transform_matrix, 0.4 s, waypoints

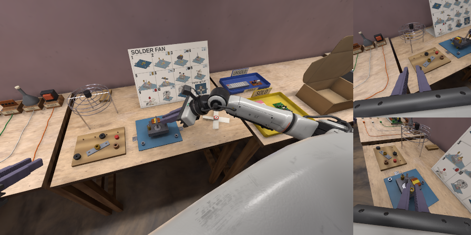R 524 -202 94, 57 50 -65, 66 -75 1, 13. L 523 246 146, 69 -44 -57, -54 -84 0, 24. Base. Head -30 48. Camera 138 -39 566, 58 -34 -74, -50 -87 0
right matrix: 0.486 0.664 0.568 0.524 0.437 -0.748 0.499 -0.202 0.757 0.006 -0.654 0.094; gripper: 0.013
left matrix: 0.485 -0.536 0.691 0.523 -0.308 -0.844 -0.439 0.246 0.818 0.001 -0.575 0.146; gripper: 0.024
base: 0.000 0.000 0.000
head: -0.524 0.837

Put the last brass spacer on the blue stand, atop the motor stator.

right matrix: 0.487 0.664 0.568 0.524 0.437 -0.748 0.500 -0.202 0.756 0.005 -0.654 0.073; gripper: 0.009
